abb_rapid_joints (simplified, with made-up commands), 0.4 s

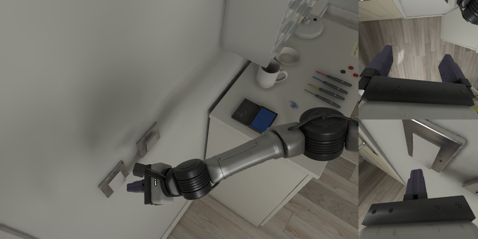R joints 70 -14 -80 46 -154 37 35, 693 234 1175, 73 47 -50, 62 -76 18, 0. L joints -17 119 26 117 -70 64 24, 463 371 1396, 35 -10 -93, -25 -97 1, 94. Torso joints 544. Camera 438 347 1893, 34 -41 -85, -80 -59 -3
T_ROB_R: MoveAbsJ [70.3,-14.3,-79.6,46.1,-153.7,36.9,35.0], v10, fine, tool0;
T_ROB_R: g_MoveTo 0.0;
T_ROB_L: MoveAbsJ [-16.8,119.0,26.0,116.5,-70.1,63.7,23.9], v10, fine, tool0;
T_ROB_L: g_MoveTo 94.0;
Set_torso [544.0];

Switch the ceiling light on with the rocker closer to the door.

T_ROB_R: MoveAbsJ [71.9,-21.5,-79.8,29.1,-145.7,28.4,26.4], v200, fine, tool0;
T_ROB_R: g_MoveTo 0.4;
T_ROB_L: MoveAbsJ [-16.9,119.0,26.0,116.5,-70.1,63.6,23.8], v10, fine, tool0;
